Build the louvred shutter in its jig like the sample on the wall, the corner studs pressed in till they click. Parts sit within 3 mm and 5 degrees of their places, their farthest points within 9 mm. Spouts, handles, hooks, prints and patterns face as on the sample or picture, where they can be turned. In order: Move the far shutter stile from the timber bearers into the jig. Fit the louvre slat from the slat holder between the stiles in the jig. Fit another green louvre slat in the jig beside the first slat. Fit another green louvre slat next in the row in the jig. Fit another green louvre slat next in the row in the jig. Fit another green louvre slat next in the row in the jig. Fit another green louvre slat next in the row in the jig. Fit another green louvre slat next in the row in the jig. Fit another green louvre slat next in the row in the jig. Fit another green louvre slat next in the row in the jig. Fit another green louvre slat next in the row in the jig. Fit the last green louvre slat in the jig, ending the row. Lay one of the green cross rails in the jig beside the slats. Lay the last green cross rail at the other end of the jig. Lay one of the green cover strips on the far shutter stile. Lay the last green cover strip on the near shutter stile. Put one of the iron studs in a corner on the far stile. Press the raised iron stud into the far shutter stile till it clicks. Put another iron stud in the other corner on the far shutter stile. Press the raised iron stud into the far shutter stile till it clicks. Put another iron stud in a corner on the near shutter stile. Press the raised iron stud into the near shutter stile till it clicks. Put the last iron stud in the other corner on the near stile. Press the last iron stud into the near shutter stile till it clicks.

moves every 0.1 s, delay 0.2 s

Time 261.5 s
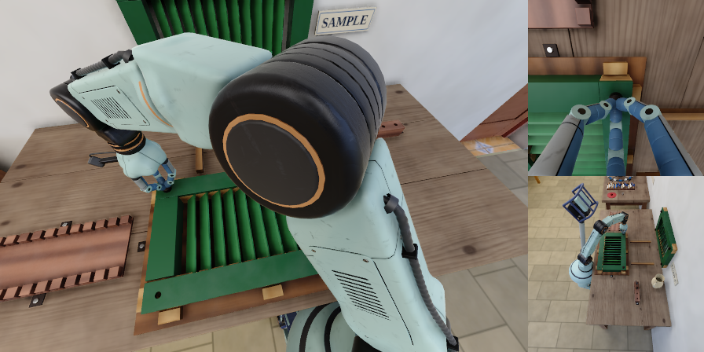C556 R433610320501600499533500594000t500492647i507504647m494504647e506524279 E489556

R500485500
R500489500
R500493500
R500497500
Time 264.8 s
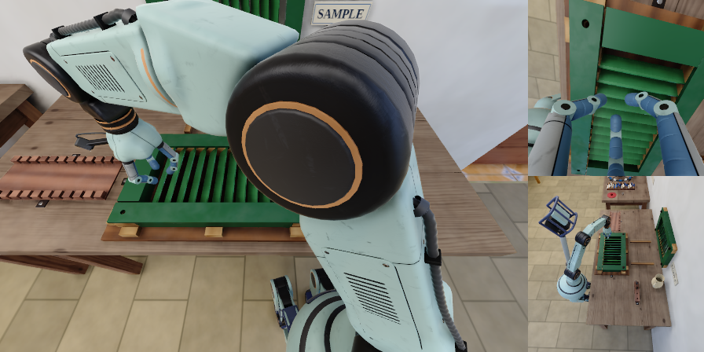C556 R437597322501600499534500594031t500476647i521512647m480512646e509521278 E489556

R551502527500502500500
R554503528500502499500
R556503530500502499500
R556503530500502499500
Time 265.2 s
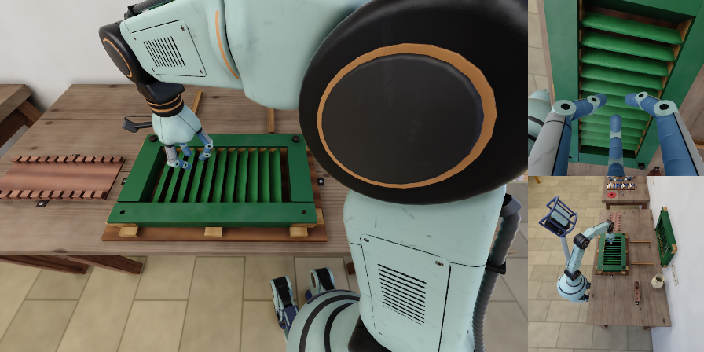C556 R457596333500600499537501593031t500476647i521512647m480512646e521516278 E489556

R556503530500502500500
R555503529501502500500
R556503530501502499500
R556503530500502499500
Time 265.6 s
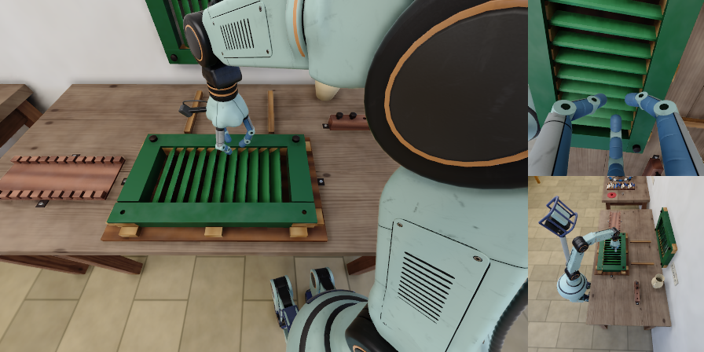C556 R482598346499600499539501592031t500476647i521512647m480512646e531513278 E489556

R556503530500503499500
R556503530
R556503530501502499500
R556503530501502499500
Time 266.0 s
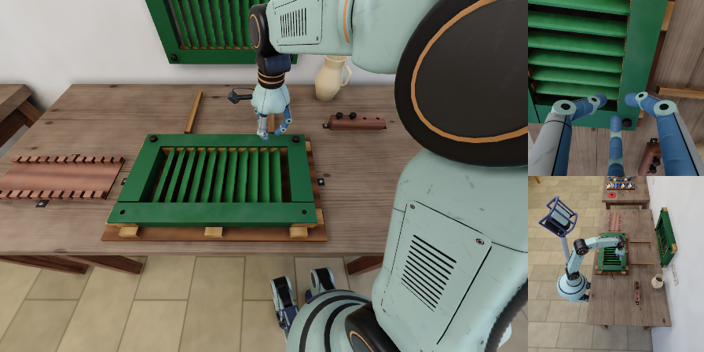C556 R507599358499600499543501590031t500476647i521512647m480512646e537513280 E489556

R556504530500502499500
R556504530500502499500
R556504530500502499500
R555503530501503499500
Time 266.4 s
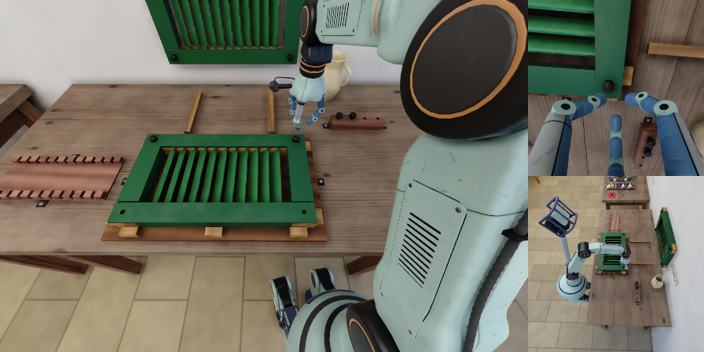C556 R532601371499600499545501589031t500476647i521512647m480512646e543516287 E489556

R555503530
R554503529500502499500
R550503527500502499500
R546503525501502500500
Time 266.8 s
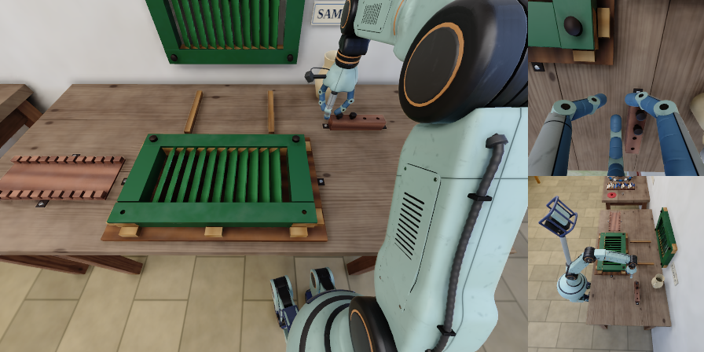C556 R557602384500600499548501588031t500476647i521512647m480512646e550522298 E489556

R539503521501502500500
R532504517
R525507513500501499500
R518509510
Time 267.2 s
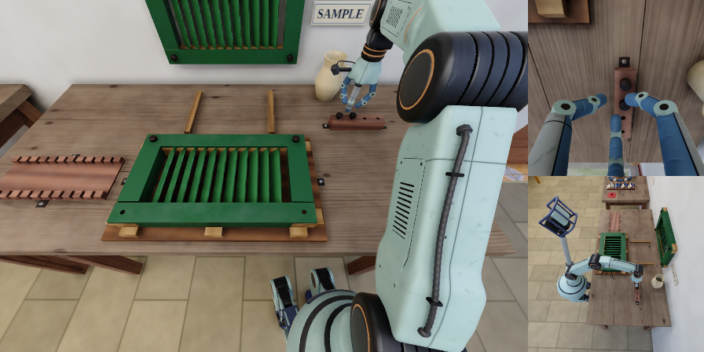C556 R576603394499600499551501586031t500476647i521512647m480512646e558533308 E489556

R511508506
R504506502
hold
R500501500
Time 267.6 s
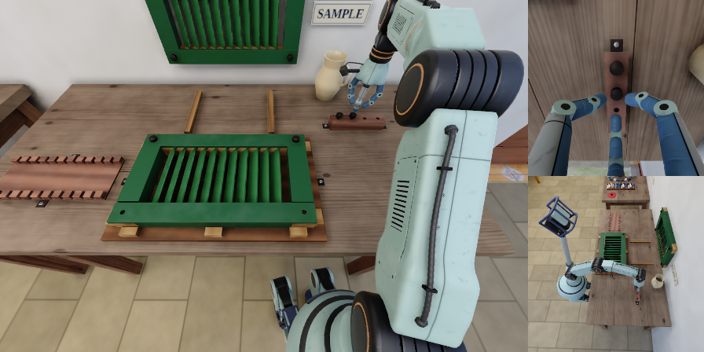C556 R583606398500600499551501586031t500476647i521512647m480512646e563539313 E489556

hold
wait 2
R499504500
R499508500
R499513501
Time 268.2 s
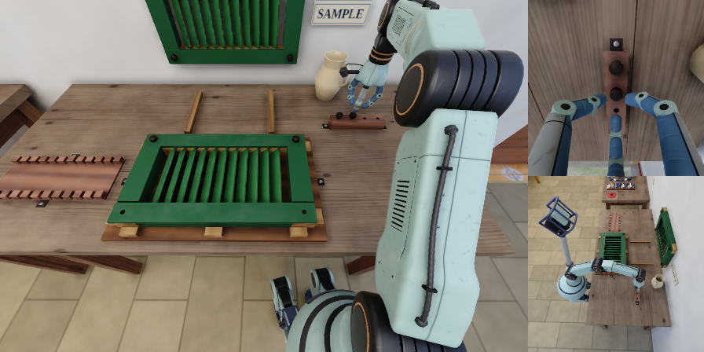C556 R583607398500600499551501586031t500476647i521512647m480512646e563539314 E489556

R500516501
R500516500
R500514500
R500510500
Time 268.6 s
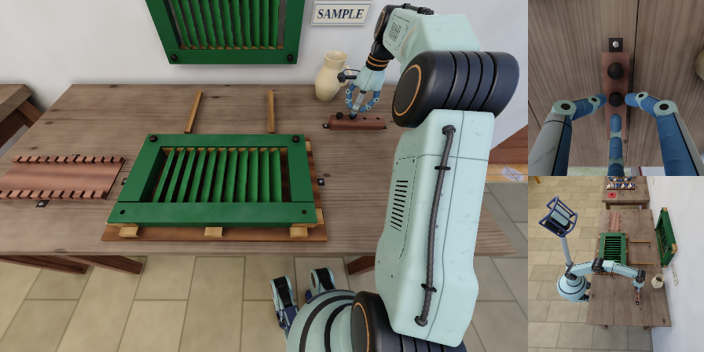C556 R583612398500600499551501586031t500476647i521512647m480512646e563540314 E489556

R500507500
hold
hold
hold
